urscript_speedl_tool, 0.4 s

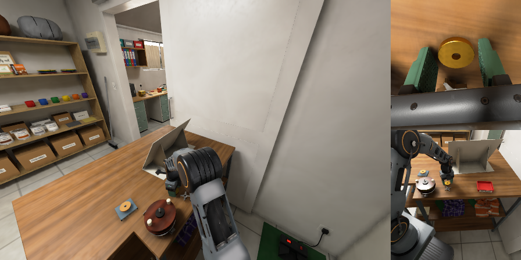R -113 642 495, 0 100 0, 24 0 97, 54. Base. Camera 1511, 0 46 89, 100 -1 0

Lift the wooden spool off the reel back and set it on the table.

speedl(in_tool([-0.001, -0.056, -0.166, 0.01, 0.00, -0.10]), a=5)
rq_move(118)
set_base([0.000, 0.000, 0.000])
